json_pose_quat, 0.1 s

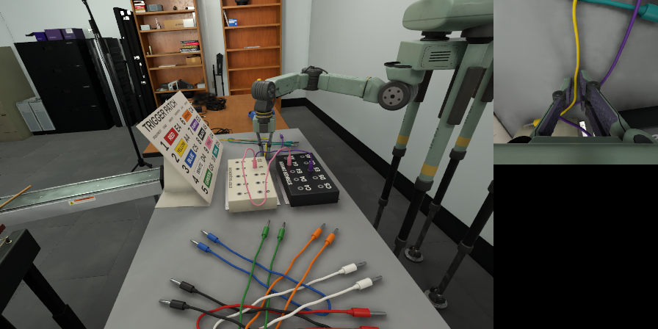R 717 151 21, 0 0 -100, -100 -9 0, 13. Base. Camera 579 1001 447, 22 -84 -49, -97 -22 -6
{"arm": {"position": [0.717, 0.151, 0.021], "rotation": [0.002, 0.739, -0.674, 0.000], "gripper": 0.013}, "base": [0.000, 0.000, 0.000]}

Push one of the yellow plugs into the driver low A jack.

{"arm": {"position": [0.717, 0.151, 0.018]}}
